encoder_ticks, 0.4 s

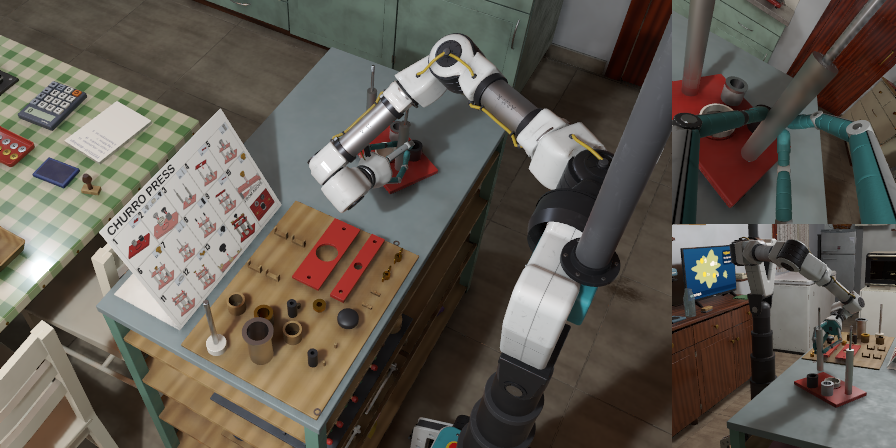R joints 94 32 -130 89 -119 115 62, 479 -436 128, -6 -93 -35, -100 7 1, 18, tips 0 -26 199, 6 6 197, -10 6 197. Torso joints 463. Base. Camera -22 767 1461, 31 -54 -78, -87 -50 0
3119,2416,571,3065,699,3355,2758,18,0,-26,199,6,6,197,-10,6,197,463,0,0,2048

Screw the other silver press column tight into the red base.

3104,2411,556,3052,685,3359,2764,3,0,2,190,3,-12,193,-8,-10,193,464,0,0,2048
